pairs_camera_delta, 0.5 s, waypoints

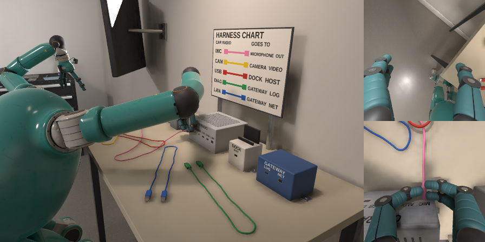R 21 45 1108, -6 96 28, -49 -27 83, 2, tips 0 -10 129, 12 8 131, -12 9 130. L -579 -184 1401, 12 85 52, 89 15 -44, 126, tips 0 75 145, 12 -74 147, -12 -74 147. Base. Camera 432, 0 -95 -31

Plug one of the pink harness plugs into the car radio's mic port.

R: position x=+2 y=-1 z=+1 rotation rx=+0.0 ry=+0.4 rz=-0.2 grip=-1 thumb thumb_x=+0 thumb_y=+6 thumb_z=-4 index index_x=+0 index_y=-6 index_z=-3 middle middle_x=+0 middle_y=-5 middle_z=-2 | L: position x=+1 y=+0 z=+1 rotation rx=-0.1 ry=+0.0 rz=+0.1 | base forward=+0 left=+0 turn_left=+0.0
